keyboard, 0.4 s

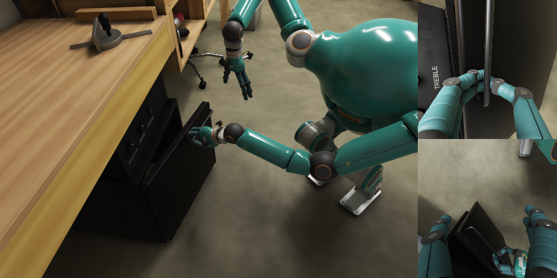R 51 643 937, 3 100 2, 56 0 -83, 126, tips 0 -75 146, 12 74 147, -12 74 147. L -144 763 771, -72 53 45, 47 85 -24, 0, tips 0 2 140, 12 -3 142, -12 -3 142. Camera 1175, -7 70 71, 100 10 0

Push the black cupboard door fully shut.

L> a42 r1 w19 i5 q4 j5 z15 thumb 0 21 9 index 0 -13 5 middle 0 -14 5
